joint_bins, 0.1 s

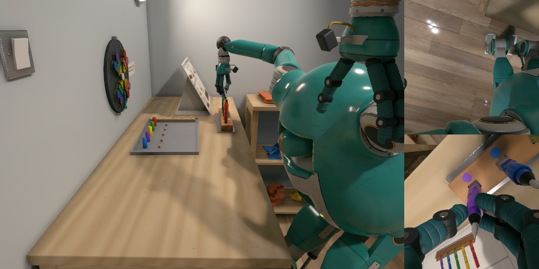R joints -57 67 85 81 -83 100 104, 111 -735 133, -3 0 -100, 80 60 -3, 6, tips 0 -12 145, 12 11 146, -12 11 147. L joints 170 105 -82 130 -34 116 -17, 242 285 310, 0 0 -100, 0 -100 0, 126, tips 0 75 145, 12 -74 147, -12 -74 147. Torso joints 360. Base. Camera 580 645 441, -23 -91 -35, -97 25 0

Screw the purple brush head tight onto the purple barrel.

126 128 128 128 130 126 168 0 128 128 128 128 128 128 128 128 128 128 128 128 128 128 128 128 255 128 128 128 128 128 128 128 128 128 128 128 128 128
